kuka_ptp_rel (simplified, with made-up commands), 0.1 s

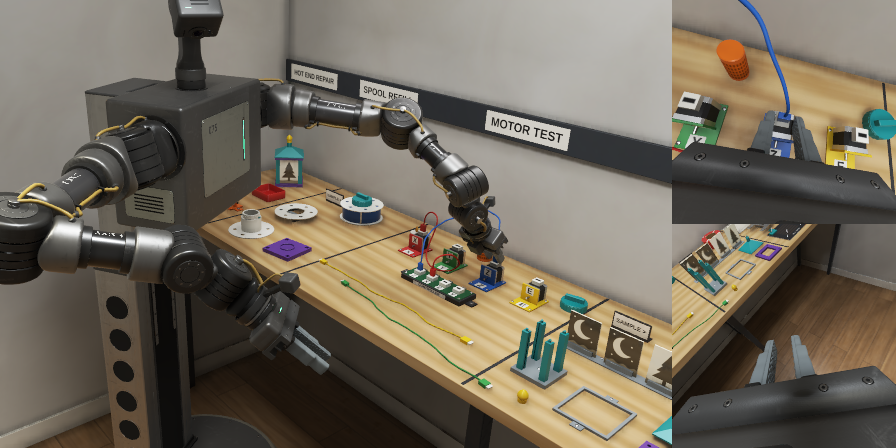R joints 107 84 -123 129 -27 -28 -77, 508 -406 995, 74 20 -64, 26 -97 0, 22. L joints 90 14 -127 55 -69 -19 17, 706 381 878, 33 56 -76, 87 -50 0, 26. Torso joints 750. Base. Camera 814 -1277 1615, -29 88 -38, 94 33 3

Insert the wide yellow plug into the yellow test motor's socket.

R: PTP_REL {A1 0.01, A2 0.05, A3 0.00, A4 0.03, A5 0.00, A6 0.00, A7 -0.02}
L: PTP_REL {A1 0.14, A2 0.05, A3 0.08, A4 0.35, A5 -0.21, A6 -0.09, A7 0.23}
L: GRIP(30.7)
